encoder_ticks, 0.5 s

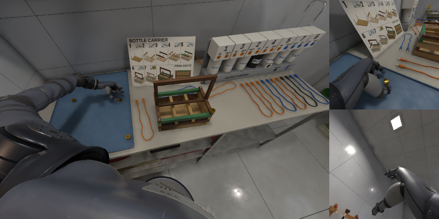R joints 137 20 -66 101 22 -77 70, 417 18 907, 98 20 -2, 1 6 100, 96, tips 15 -12 123, 21 106 124, 4 106 125, -13 107 122, -28 104 102. L joints 17 70 -36 61 135 -55 -44, 468 503 45, -9 -55 -83, -99 15 0, 25, tips 15 -19 124, 15 -75 125, 6 -43 74, -10 -41 66, -22 -39 59. Torso joints 744. Base. Head 25 55. Camera 115 31 644, 52 24 -82, 42 -91 0
3608,2275,1292,3199,2300,1170,2839,96,15,-12,123,21,106,124,4,106,125,-13,107,122,-28,104,102,2246,2844,1636,2738,3589,1427,1544,25,15,-19,124,15,-75,125,6,-43,74,-10,-41,66,-22,-39,59,744,0,0,2048,2327,2675

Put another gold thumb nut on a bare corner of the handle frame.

3608,2274,1292,3198,2299,1170,2839,96,15,-12,123,21,106,124,4,106,125,-13,107,122,-28,104,102,2316,2757,1648,2553,3617,1254,1517,25,15,-19,124,15,-75,125,6,-43,74,-10,-41,65,-21,-40,59,744,0,0,2048,2329,2673
